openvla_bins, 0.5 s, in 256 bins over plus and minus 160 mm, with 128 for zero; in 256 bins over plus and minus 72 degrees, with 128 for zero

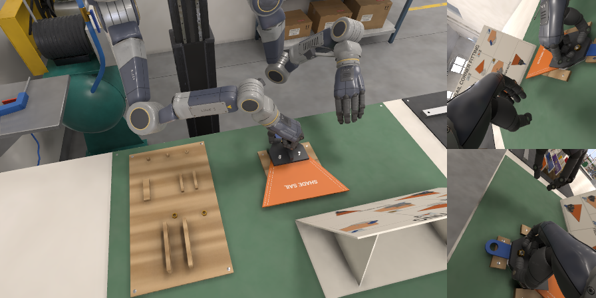R 189 -15 883, 3 62 79, 100 2 -6, 10, tips 18 29 106, 17 65 107, 7 43 74, -10 40 66, -21 39 60. L 355 -99 833, 28 80 54, 34 -61 72, 30, tips 15 -24 125, 21 -69 126, 4 -69 125, -12 -70 122, -27 -72 109. Base. Camera 699, -3 -62 -78

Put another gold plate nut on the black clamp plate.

112 103 82 125 141 139 30 128 128 128 128 129 128 128 128 128 128 128 128 128 128 128 128 128 128 128 128 128 79 128 128 128 128 128 128 128 128 128 128 128 128 128 128 128 128 128 128
